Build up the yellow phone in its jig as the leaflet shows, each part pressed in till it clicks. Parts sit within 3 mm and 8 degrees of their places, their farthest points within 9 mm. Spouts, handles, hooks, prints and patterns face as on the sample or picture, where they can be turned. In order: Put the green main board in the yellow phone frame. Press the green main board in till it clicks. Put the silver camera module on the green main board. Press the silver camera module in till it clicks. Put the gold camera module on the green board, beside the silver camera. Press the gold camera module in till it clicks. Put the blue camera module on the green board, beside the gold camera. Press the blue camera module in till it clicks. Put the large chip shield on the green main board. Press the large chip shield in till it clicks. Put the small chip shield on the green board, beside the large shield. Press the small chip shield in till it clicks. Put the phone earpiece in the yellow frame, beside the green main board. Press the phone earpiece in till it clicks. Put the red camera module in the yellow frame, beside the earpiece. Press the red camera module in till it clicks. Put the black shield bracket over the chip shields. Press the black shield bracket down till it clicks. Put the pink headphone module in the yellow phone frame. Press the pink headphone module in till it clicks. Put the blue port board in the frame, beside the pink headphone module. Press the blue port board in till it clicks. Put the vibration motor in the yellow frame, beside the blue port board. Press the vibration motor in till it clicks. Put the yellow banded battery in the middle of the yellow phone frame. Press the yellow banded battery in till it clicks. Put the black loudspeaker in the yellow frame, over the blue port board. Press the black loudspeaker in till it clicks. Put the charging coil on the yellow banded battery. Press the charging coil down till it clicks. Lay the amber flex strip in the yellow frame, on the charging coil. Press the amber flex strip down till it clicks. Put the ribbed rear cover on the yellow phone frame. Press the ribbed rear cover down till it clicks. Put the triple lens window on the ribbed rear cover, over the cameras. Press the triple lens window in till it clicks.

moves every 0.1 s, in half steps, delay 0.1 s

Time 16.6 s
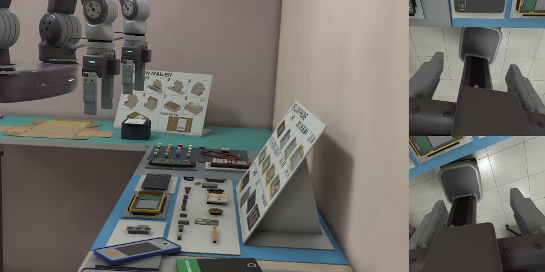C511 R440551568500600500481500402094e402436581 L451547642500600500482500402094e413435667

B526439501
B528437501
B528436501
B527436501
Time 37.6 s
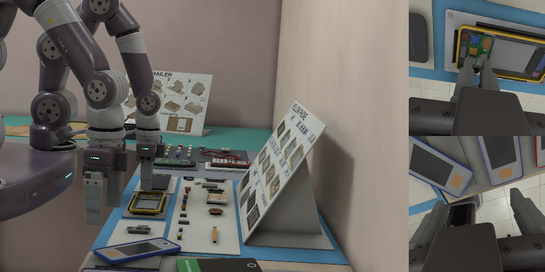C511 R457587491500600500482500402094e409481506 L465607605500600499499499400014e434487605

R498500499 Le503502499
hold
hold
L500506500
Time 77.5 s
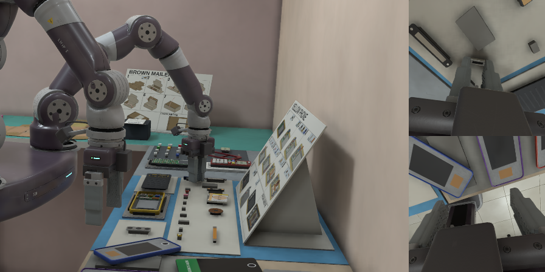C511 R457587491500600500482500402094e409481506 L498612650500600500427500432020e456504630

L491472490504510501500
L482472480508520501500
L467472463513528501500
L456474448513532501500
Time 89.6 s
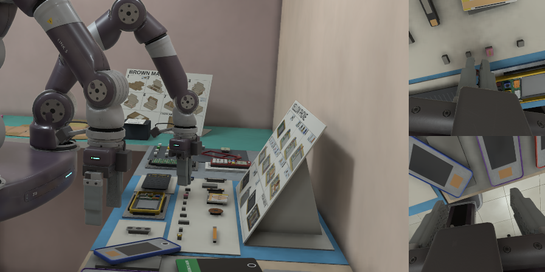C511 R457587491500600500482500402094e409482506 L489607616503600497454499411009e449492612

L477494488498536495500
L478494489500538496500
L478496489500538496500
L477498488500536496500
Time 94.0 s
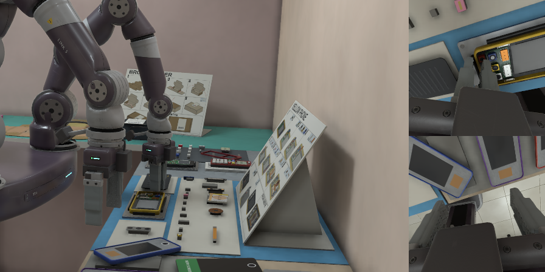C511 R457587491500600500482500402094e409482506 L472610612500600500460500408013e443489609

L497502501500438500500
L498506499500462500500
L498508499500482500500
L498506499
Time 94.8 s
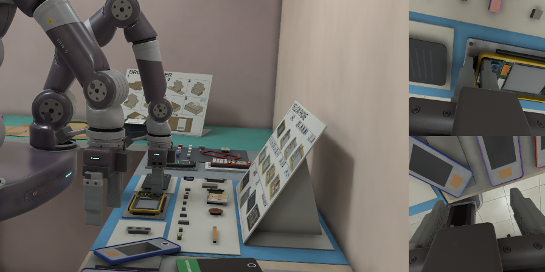C511 R457587491500600500482500402094e409482506 L472612612500600500499500400013e445490609

hold
hold
hold
L500504500
L498498499
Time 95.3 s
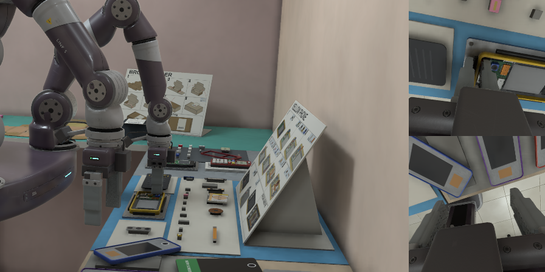C511 R457587491500600500482500402094e409482506 L472612612500600500499500400013e446491610

L498490499
L499482502500500500517
L507476509
L516476519
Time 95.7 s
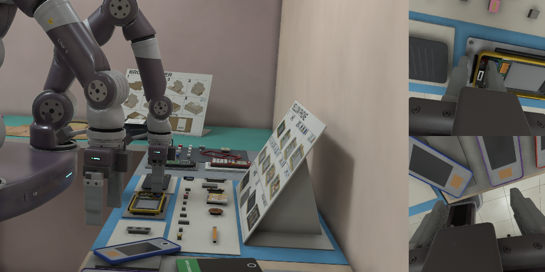C511 R457587491500600500482500402094e409482506 L472610613499600500499500400030e444489609

L529478535
L543480549
L555482561
L560484565
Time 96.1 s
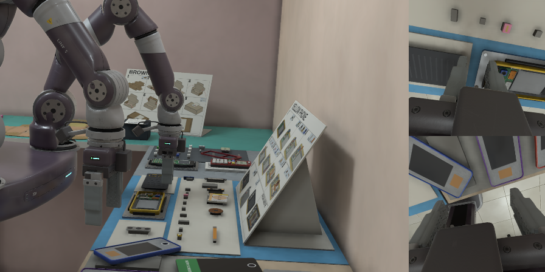C511 R457587491500600500482500402094e409482506 L479605621499600500499500400030e443489613

L563488568
L562492570
L562498570
L562500570
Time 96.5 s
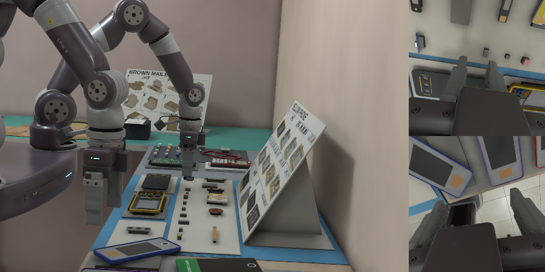C511 R457587491500600500482500402094e409482506 L493603635499600500499500400030e449493620

L562506570
L561510568
L555514561
L546516551
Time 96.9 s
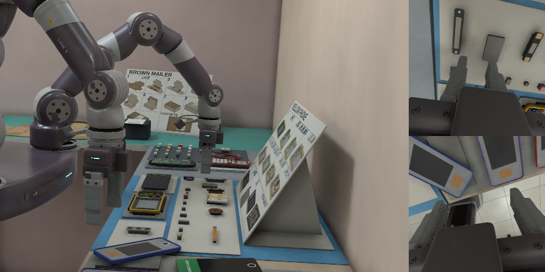C511 R457587491500600500482500402094e409482506 L506605650499600500499500400030e457502628

L533518535
L522518522
L509512510
hold
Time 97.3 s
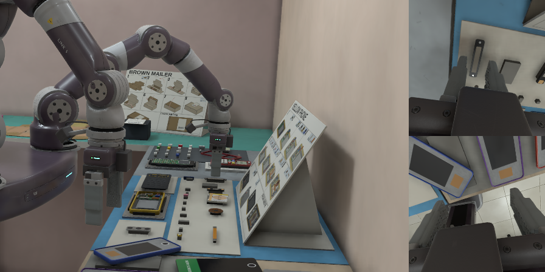C511 R457587491500600500482500402094e409482506 L512609657499600500499500400030e462510633

hold
hold
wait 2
L497496497
hold
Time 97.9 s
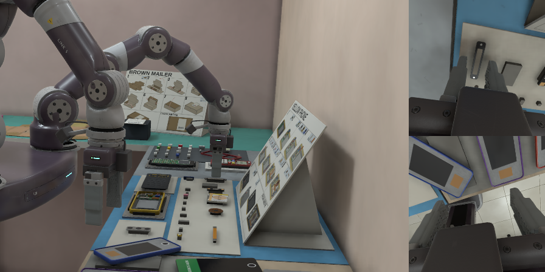C511 R457587491500600500482500402094e409482506 L513609657499600500499500400030e463510633

hold
hold
L498506499500500500491
L498514499
L498518499
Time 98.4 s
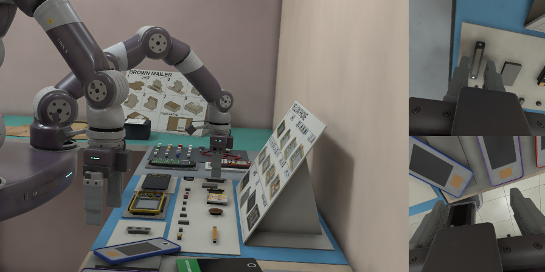C511 R457587491500600500482500402094e409482506 L512610657499600500499500400021e463510633

L498514499
hold
L498500499
hold
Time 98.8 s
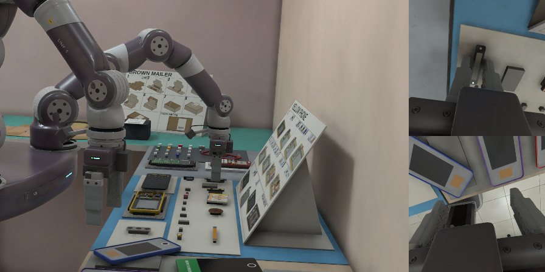C511 R457587491500600500482500402094e409482506 L512613657499600500499500400021e464512633

L499498497501500498490
hold
L498498499500500500500
hold
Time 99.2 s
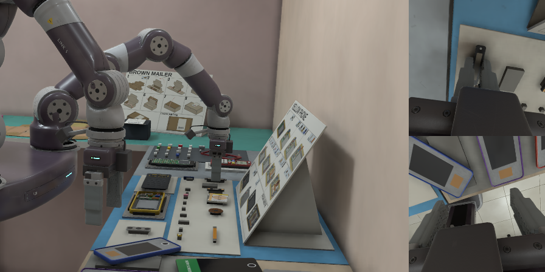C511 R457587491500600500482500402094e409482506 L512613657500600500499500400013e464512633

hold
hold
L498492499
L498488499
L498484499
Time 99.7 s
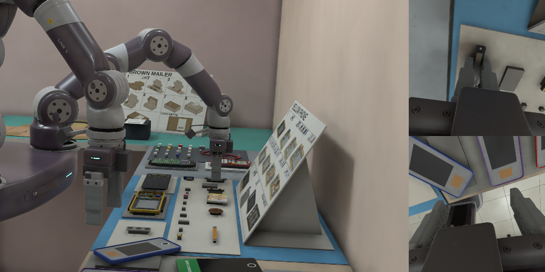C511 R457587491500600500482500402094e409482506 L513612657500600500499500400013e464512633

L497482497
L489478489
L481478477
L468478461502500501500
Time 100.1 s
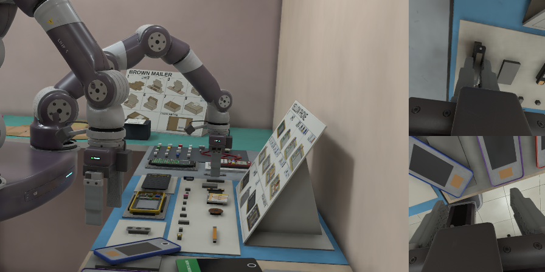C511 R457587491500600500482500402094e409482506 L511609656500600500499500400013e462510632

L456478448502500501500
L446480435503500499500
L440482429
L437486425502500501500
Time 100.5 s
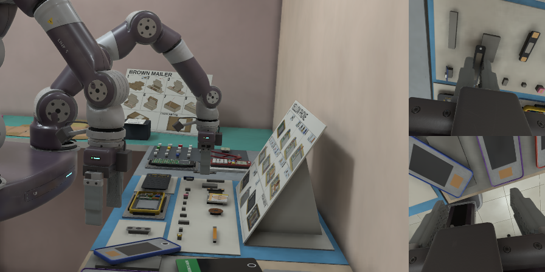C511 R457587491500600500482500402094e409482506 L502605644500600502499502400013e456501626

L437488425
L436492423501500503500
L435496425502500501500
L437500425502500501500
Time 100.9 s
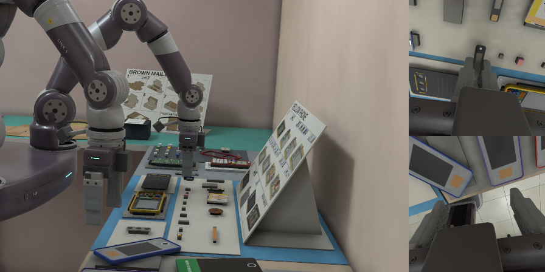C511 R457587491500600500482500402094e409482506 L490603628500600504499504400013e448492617

L437504425502500501500
L437508425
L439510426501500503500
L444512435
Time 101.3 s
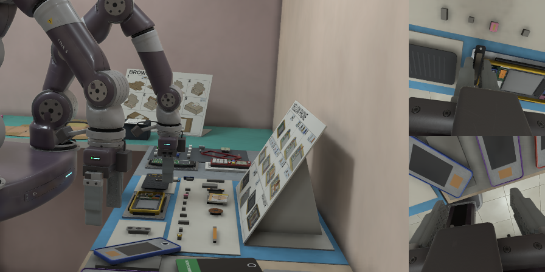C511 R457587491500600500482500402094e409482506 L477604613501600506499506400013e441488608

L453514445500500500500
L466518461500500500500
L478518474
L488512487
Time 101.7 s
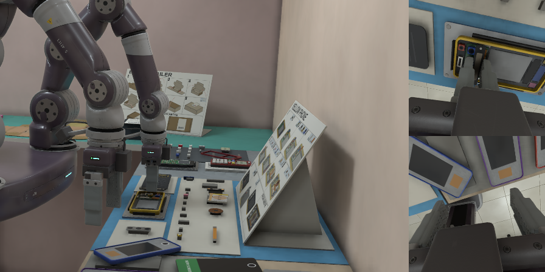C511 R457587491500600500482500402094e409482506 L469608602500600508499508400013e439487601

hold
hold
L497498501
hold
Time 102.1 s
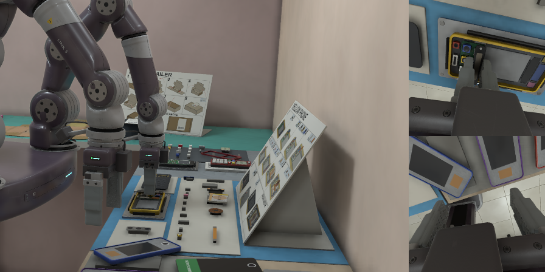C511 R457587491500600500482500402094e409482506 L468609601500600507499507400013e440488600

hold
L499498502
hold
L499500502
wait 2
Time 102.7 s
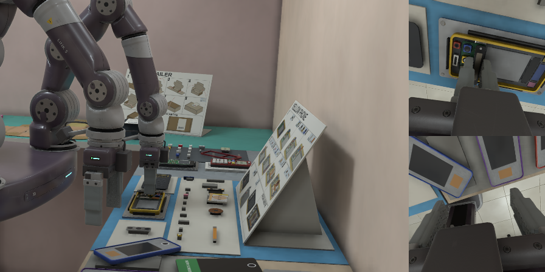C511 R457587491500600500482500402094e409482506 L468609601500600507499507400013e440488601

L497498501
L497502501
L497508501
L498512499
L498512499
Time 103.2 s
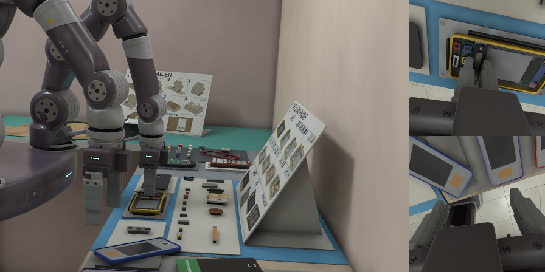C511 R457587491500600500482500402094e409482506 L468610602500600507499507400013e441489601

L498508499
hold
L497498501500500500504
L497498501
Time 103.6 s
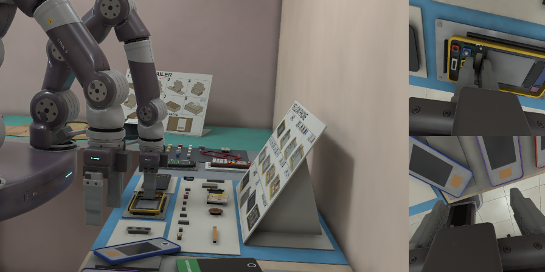C511 R457587491500600500482500402094e409482506 L468612601500600507499507400013e442490600

hold
hold
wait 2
L500494500
L498490499
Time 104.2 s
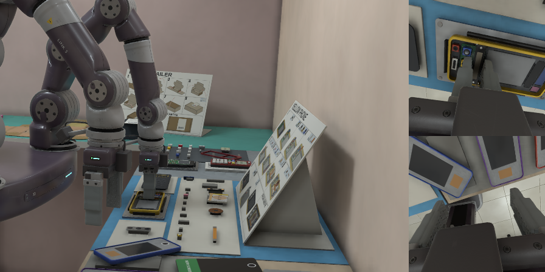C511 R457587491500600500482500402094e409482506 L468612602500600507499507400017e442490600

L497490501498500499500
L497494501494500500490
L499498502489500500500
L500500500489500500500
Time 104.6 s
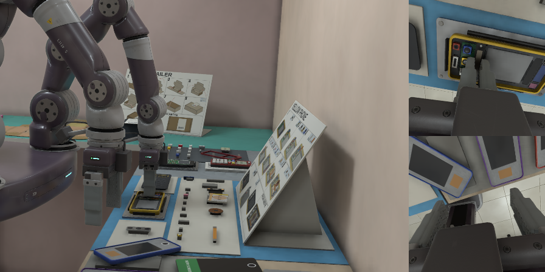C511 R457587491500600500482500402094e409482506 L468610601500600504499504400003e441489601

L500502500
L497504501
L497506501
L498508499
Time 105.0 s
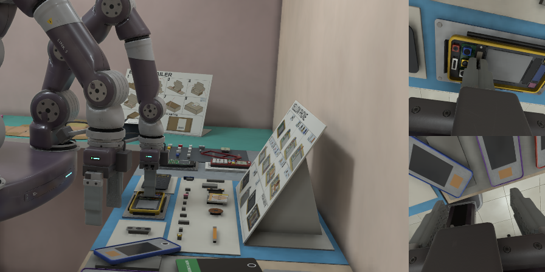C511 R457587491500600500482500402094e409482506 L468611602500600501499501400003e442489603

L498508499
L498510499
hold
hold
